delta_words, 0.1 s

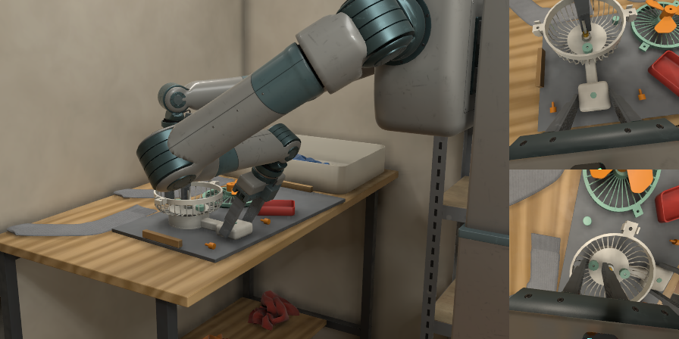R -199 498 1648, 0 100 0, 87 0 -50, 38. L -45 536 1530, -40 86 30, 60 0 80, 72. Base. Camera 569, 0 25 97, 100 0 0

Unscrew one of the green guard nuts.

R right 1 up 1 tipaway 0 close 24 L right 0 close 10 B500500500
